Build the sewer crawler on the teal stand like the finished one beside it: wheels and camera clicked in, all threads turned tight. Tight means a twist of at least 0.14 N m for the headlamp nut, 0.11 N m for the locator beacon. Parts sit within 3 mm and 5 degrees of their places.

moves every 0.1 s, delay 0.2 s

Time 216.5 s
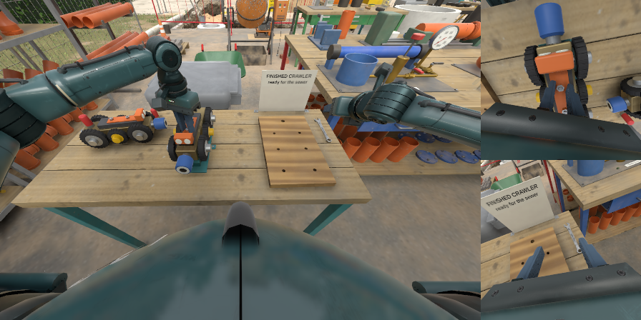C550 R578573366513557581599500484068e626541271 L455585353500600500401500516021e402537301 E500550

L500500500500442500500e500500500
L500500500500442500500
L500500500501442500500
L500501500501442500500e499498500
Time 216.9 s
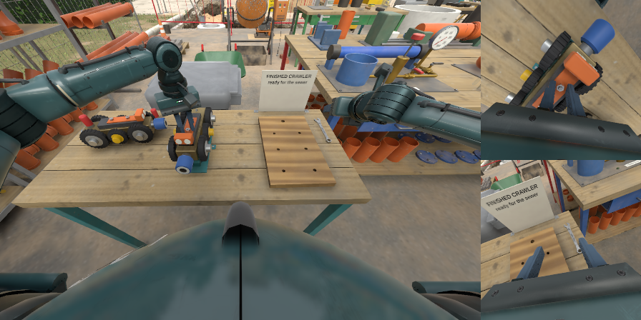C550 R578573366513557581599500484068e626541271 L455585353500600500424500435021e402538301 E500550

L500500500500446500479
L500499500500466500500
L500500500500488500500
hold
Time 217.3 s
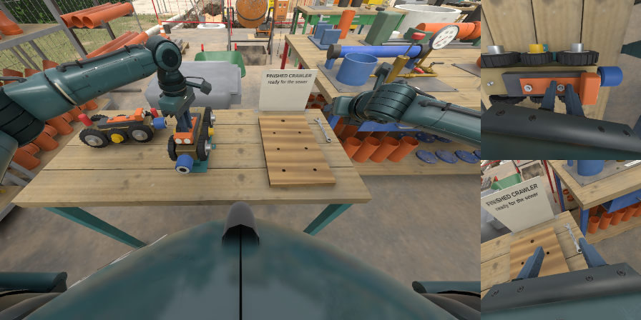C550 R578573366513557581599500484068e626541270 L455585353500600500488500401013e402537301 E500550

L500500499500504500500
L500500499500524500500
L500500499500546500500
L500500499499557500500
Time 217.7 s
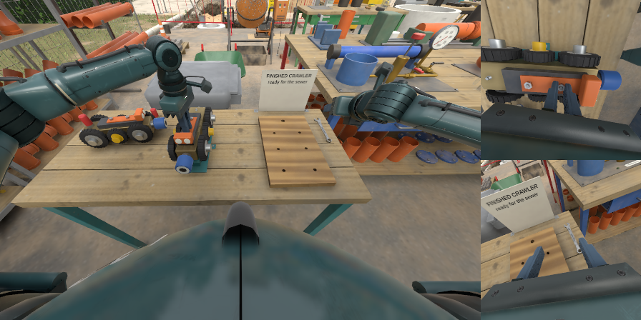C550 R578573366513557581599500484068e626541270 L455585353500600500474500403012e402537301 E500550

L500500499499559500500e500498500
L500500499499558500500
L500500499499558500500
L500500499499559500500
